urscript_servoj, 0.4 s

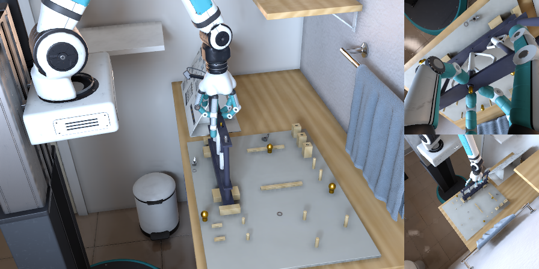R joints -11 26 129 -1 26 18, 449 77 966, -1 -1 -100, 100 -9 -1, 22, tips 0 -20 132, 89 -29 145, 12 14 132, -12 14 132, -88 -29 145. Torso joints 801. Camera 198 -989 1635, 15 82 -55, 97 -22 -6
servoj([-0.1988, 0.4553, 2.2458, -0.0247, 0.4500, 0.3117])
rq_move(219)
set_thumb([0.000, -0.020, 0.132])
set_index([0.089, -0.029, 0.145])
set_middle([0.012, 0.014, 0.132])
set_ring([-0.012, 0.014, 0.132])
set_little([-0.088, -0.029, 0.145])
set_torso([0.801])

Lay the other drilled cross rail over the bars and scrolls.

servoj([-0.2008, 0.4602, 2.2424, -0.0249, 0.4491, 0.3133])
rq_move(244)
set_thumb([0.000, -0.001, 0.115])
set_index([0.090, -0.029, 0.145])
set_middle([0.015, -0.001, 0.125])
set_ring([-0.014, 0.000, 0.125])
